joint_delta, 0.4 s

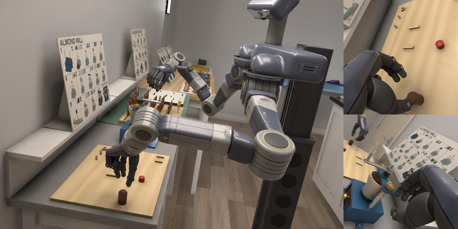R joints 58 48 -28 84 98 -102 -58, 471 -281 217, 22 48 -85, 31 79 53, 20, tips 15 30 124, 21 64 125, 4 64 125, -12 65 122, -28 67 109. L joints 86 73 -86 86 103 -71 -55, 444 389 87, 0 -1 -100, -65 76 0, 37, tips 15 -21 125, 24 -73 125, 7 -73 125, -10 -41 66, -21 -40 60. Torso joints 590. Base. Camera 272 1210 549, 7 -95 -29, -99 -11 13

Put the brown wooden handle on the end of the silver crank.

R500501500500501500501501t500500500i500500499m500501499r500500500l500501500 L504498502476504488467501t500500500i500501501m500500501l500500500
